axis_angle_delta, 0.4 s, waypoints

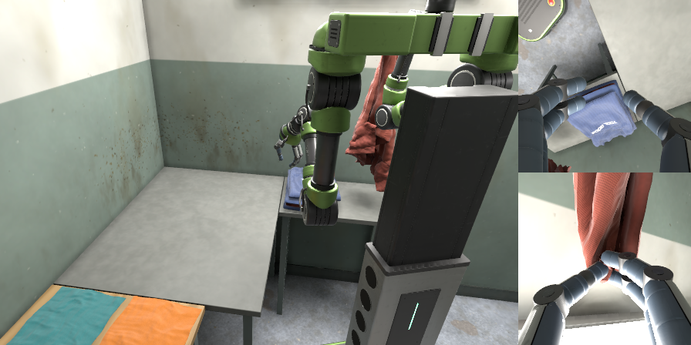R 592 -244 1651, 91 3 -42, -15 96 -24, 0, tips 0 -5 144, 12 5 147, -12 7 146. L 424 239 1212, 17 1 -98, 73 67 14, 40, tips 0 29 145, 12 -28 146, -12 -28 146. Base. Camera -718 566 1760, 87 -16 -46, -17 -98 2

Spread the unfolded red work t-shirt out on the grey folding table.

right position: -0.1 -0.1 0.1; rotation: 0.59 -0.75 0.31 0.2; thumb: 0.0 2.9 -2.0; index: 0.0 -2.5 -1.5; middle: 0.0 -2.4 -1.3
left position: -0.1 -0.1 0.0; rotation: 0.99 -0.05 0.12 0.1; gripper: 4.0; thumb: 0.0 0.0 0.0; index: 0.0 0.0 0.0; middle: 0.0 0.0 0.0
base: -8.8 -7.7 11.4
